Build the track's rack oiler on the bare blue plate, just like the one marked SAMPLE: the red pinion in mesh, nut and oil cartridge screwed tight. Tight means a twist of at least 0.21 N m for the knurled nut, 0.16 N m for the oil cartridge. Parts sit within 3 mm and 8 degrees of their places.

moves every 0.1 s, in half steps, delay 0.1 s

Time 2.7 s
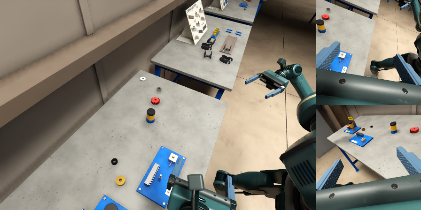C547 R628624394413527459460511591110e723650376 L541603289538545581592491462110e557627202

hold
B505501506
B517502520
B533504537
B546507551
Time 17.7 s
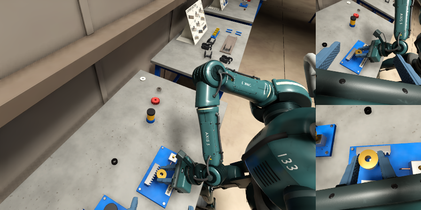C547 R518662306429568520528500596037e549578354 L514603270517545588599491485110e551627189

R500500500500500500500
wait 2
R498500504
R498502507
R496506505e498506507
R500508503e495518509
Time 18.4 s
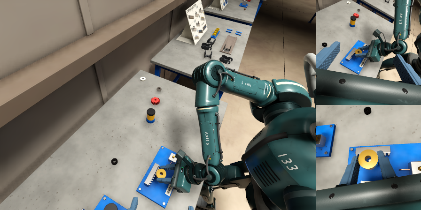C547 R518662307429568520528500596037e549578354 L514603270517545588599491485110e551627188

R500510500e491526512
R500512500e492526509
R500512500
R500510500
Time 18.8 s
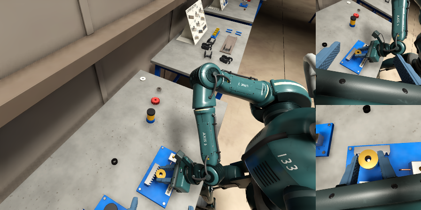C547 R517664307429568520528500596037e548582356 L514603270517545588599491485110e551627189

R500510500
R500512500
R500512500
R500510500
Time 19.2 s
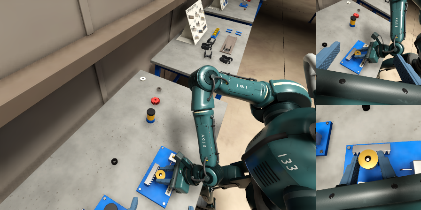C547 R517667307429568520528500596037e547584356 L514603270517545588599491485110e551627189

R500510500
R501514502e495522506
R500500500e500502500
Re503490498
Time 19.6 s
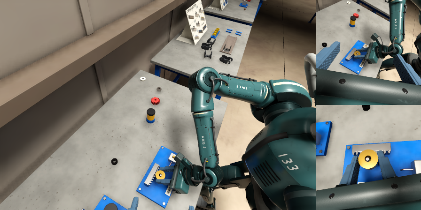C547 R517667307428567520528500596037e547586356 L515603270517545588599491485110e551627189

R500500500
hold
hold
hold
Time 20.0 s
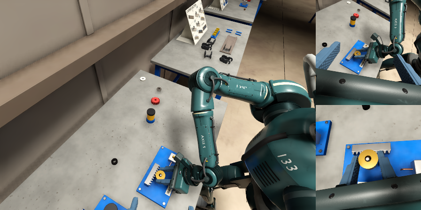C547 R517668307429568520527500596037e547585356 L515603270517545588599491485110e551627189

R500498500
R503496500
R502494499
hold
R500500500
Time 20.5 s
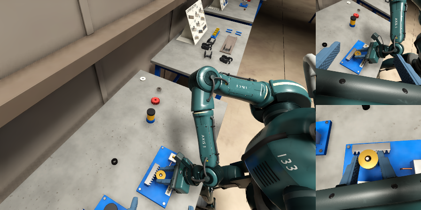C547 R518667307429568520528500596037e547584356 L515603270517545588599491485110e551627189

R502506499
R502510499
R500510500e495518504
R500510500e495522509
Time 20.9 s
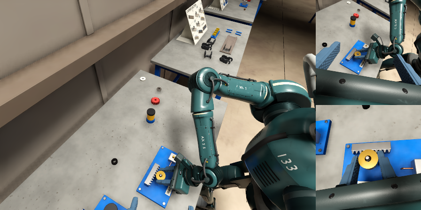C547 R518668307429568520527500596037e547585355 L514603270517545588599491485110e551627189

R500512500e495526509
R500512500e496522505
R501510502
R501510502
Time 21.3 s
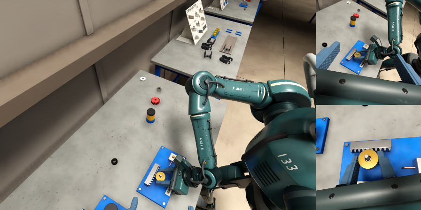C547 R518671307429568520527500596037e546590357 L514603270517545588599491485110e551627189

R501510502
R501512502502500499500
R501512502
R501512502
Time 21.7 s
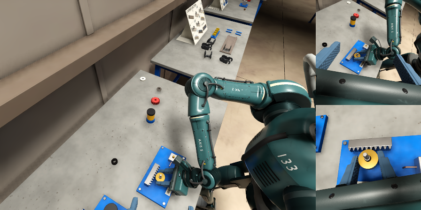C547 R518673307429568520527500596037e546592357 L514603270517545588599491485110e551627189

R501510502e498514501
R501510502e498524507
R501512502e497528510
R501512502e498524507
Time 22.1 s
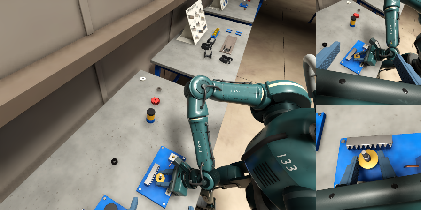C547 R518675307429568520527500596037e546595357 L514603270517545588599491485110e551627189

R501510502
R501510502
R501508502
R501506502
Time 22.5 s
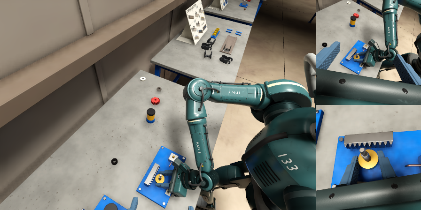C547 R518678306429568520527500596037e545599358 L514603270517545588599491485110e551627189

R501508502
R500510503
R500500500500500500500
R501500502499500498500
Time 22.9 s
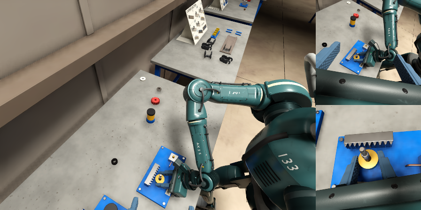C547 R518678306428567520527500596037e545599357 L515603270517545588599491485110e551627189

hold
hold
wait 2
R500500503502500499510
R500500503500500497509
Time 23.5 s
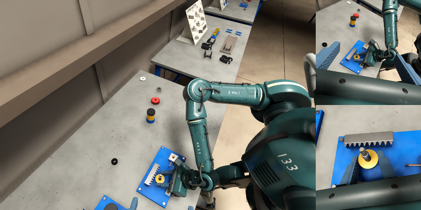C547 R518678306429567520527500596037e545599358 L514603270517545588599491485110e551627189

hold
R500500500
R499492498
R499466498
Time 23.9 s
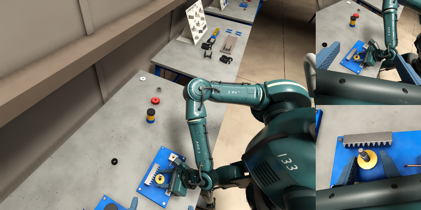C547 R518678307430568520527500596046e545599358 L515603270517545588599491485110e551627189

R498434501500502500526
R495412514
R489406531500502500500
R489418557500504500500
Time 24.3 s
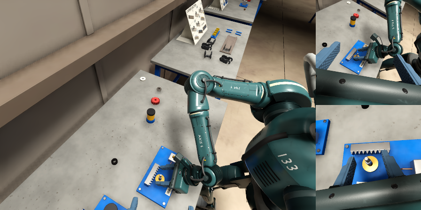C547 R517666308430568521528500596058e546591362 L515603270517545588599491485110e551627189

R490434579
R495450595499504498500
R499462602499504498500
R501472606500506500500
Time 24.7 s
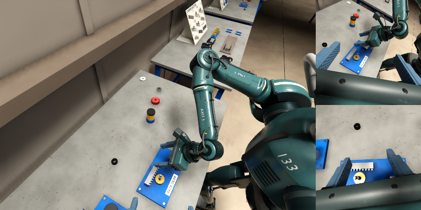C547 R515651324431569522530500595072e552580380 L514603270517545588599491485110e551627189

R502478607500506500500e555478594
R505486608e565482594
R506490609500504500500
R508494611500506500500
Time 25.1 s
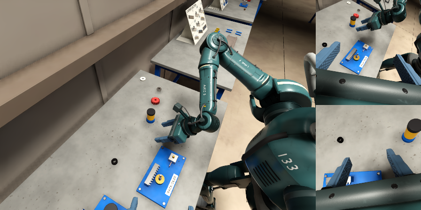C547 R516646346432569524533500594072e564575401 L514603270517545588599491485110e551627188

R508498608502506499500
R508504608500506497500
R508506608e597534576
R509510609500504500500e602554573
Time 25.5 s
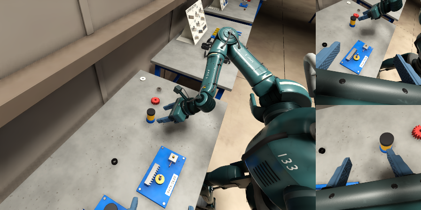C547 R518645370433570527537500593072e582578419 L514603270517545588599491485110e551627189

R509516609500506500500e602566563
R508522608500506500500
R508528608500504500500e594554533
R506536605500504500500e580550521
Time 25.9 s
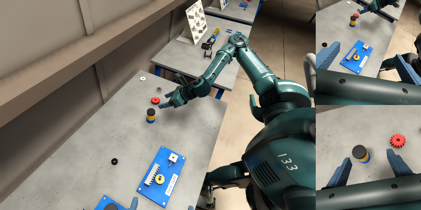C547 R520649393435570528540500592072e604590432 L515603270517545588599491485110e551627189

R503548599502506499500
R498560588
R492568575500504500500
R488564550
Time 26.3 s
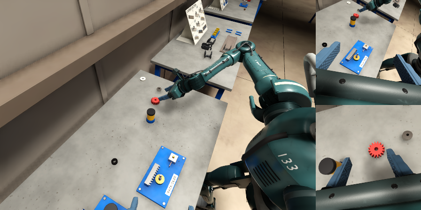C547 R521659414436571530542499591072e617598435 L515603270517545588599491485110e551627189

R488552527500502500500
R492526509
R497508502
hold
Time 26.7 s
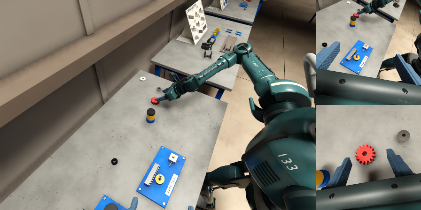C547 R518669421437571531544499590072e615600435 L514603270517545588599491485110e551627188

hold
R484510492500510500500e468508497
R469522486500520500500e433508489
R469534493499522498500
